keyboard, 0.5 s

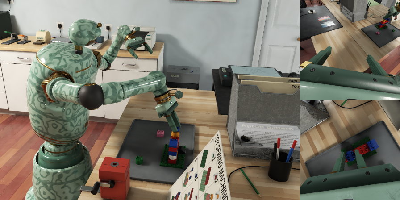R 122 591 1107, 43 88 -20, -42 0 -91, 31. L -29 457 1784, 61 56 -57, -73 11 -67, 110. Base. Camera 720, 1 39 92, 100 -2 0

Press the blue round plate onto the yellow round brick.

R> f6 s1 x10
